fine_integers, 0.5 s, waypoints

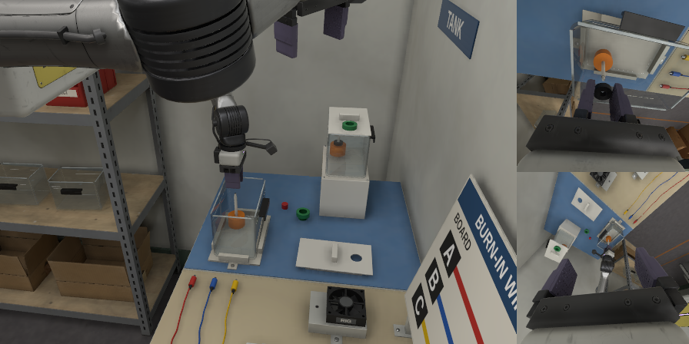R 502 6 594, -1 15 -99, -68 -72 -11, 94. L 308 270 157, 0 0 -100, -2 -100 0, 27. Camera 514 -682 750, -13 85 -51, 99 14 -2
50174,577,59425,-27900,11016,951,9400,30830,26957,15652,31369,-336,-35,2657

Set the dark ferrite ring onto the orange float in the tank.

50173,567,59414,-27900,11016,957,9400,30863,26856,12942,31356,-362,-25,2016
